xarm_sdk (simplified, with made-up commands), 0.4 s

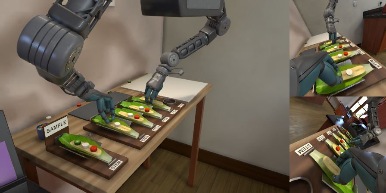R 185 -95 48, 26 5 -96, -15 99 1, 26, tips 14 26 124, 24 67 125, 6 68 125, -10 42 59. L 183 189 58, -34 -4 -94, -14 99 0, 8, tips 15 -31 125, 15 -64 126, 7 -44 67, -10 -42 60. Base. Camera -430 745 479, 57 -73 -37, -78 -62 2
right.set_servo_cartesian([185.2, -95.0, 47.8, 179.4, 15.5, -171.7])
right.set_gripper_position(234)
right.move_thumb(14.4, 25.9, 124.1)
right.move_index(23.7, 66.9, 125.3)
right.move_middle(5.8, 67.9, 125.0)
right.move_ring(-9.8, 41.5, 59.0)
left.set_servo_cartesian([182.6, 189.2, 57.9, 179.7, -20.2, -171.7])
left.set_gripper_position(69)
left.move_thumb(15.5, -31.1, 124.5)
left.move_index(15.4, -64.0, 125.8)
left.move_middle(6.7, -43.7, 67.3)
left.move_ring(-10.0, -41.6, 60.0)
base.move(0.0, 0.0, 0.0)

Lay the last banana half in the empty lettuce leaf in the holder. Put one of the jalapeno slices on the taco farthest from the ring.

right.set_servo_cartesian([185.2, -94.8, 42.8, 179.4, 15.5, -171.7])
right.set_gripper_position(294)
right.move_thumb(14.2, 21.6, 124.2)
right.move_index(23.7, 71.7, 125.3)
right.move_middle(5.8, 72.5, 125.1)
right.move_ring(-9.8, 41.5, 58.9)
left.set_servo_cartesian([182.4, 190.3, 53.0, 179.6, -20.1, -171.6])
left.set_gripper_position(113)
left.move_thumb(15.3, -26.6, 124.7)
left.move_index(15.2, -68.7, 125.9)
left.move_middle(6.5, -43.8, 66.7)
left.move_ring(-10.0, -41.6, 60.1)
base.move(0.0, 0.1, 0.0)
